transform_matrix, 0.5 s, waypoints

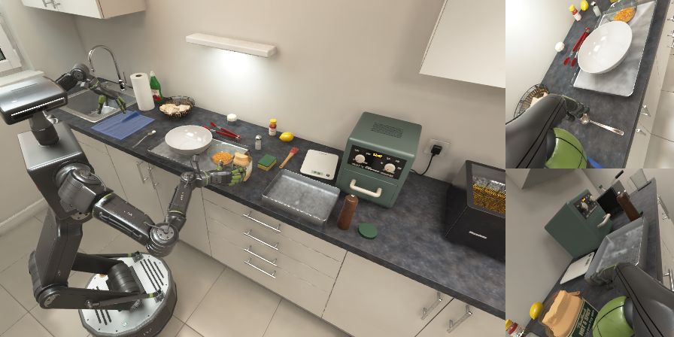R 611 -271 127, 87 44 -21, 45 -90 0, 96, tips 15 -12 123, 21 106 124, 4 106 125, -13 107 122, -28 104 102. L 314 378 238, -14 4 -99, -94 31 14, 96, tips 15 12 123, 21 -106 124, 4 -106 125, -13 -107 122, -28 -104 102. Base. Camera 63 -1079 911, 49 60 -63, 77 -63 1
right matrix: 0.193 0.445 0.874 0.611 0.093 -0.895 0.435 -0.271 0.977 -0.002 -0.215 0.127; gripper: 0.096; thumb: 0.015 -0.012 0.123; index: 0.021 0.106 0.124; middle: 0.004 0.106 0.125; ring: -0.013 0.107 0.122; little: -0.028 0.104 0.102
left matrix: -0.315 -0.939 -0.137 0.314 -0.949 0.312 0.043 0.378 0.002 0.144 -0.990 0.238; gripper: 0.096; thumb: 0.015 0.012 0.123; index: 0.021 -0.106 0.124; middle: 0.004 -0.106 0.125; ring: -0.013 -0.107 0.122; little: -0.028 -0.104 0.102
base: 0.000 0.000 0.000

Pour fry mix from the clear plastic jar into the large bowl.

right matrix: 0.194 0.446 0.874 0.637 0.093 -0.895 0.436 -0.259 0.977 -0.003 -0.215 0.104
left matrix: -0.315 -0.939 -0.137 0.314 -0.949 0.312 0.044 0.378 0.001 0.144 -0.990 0.238
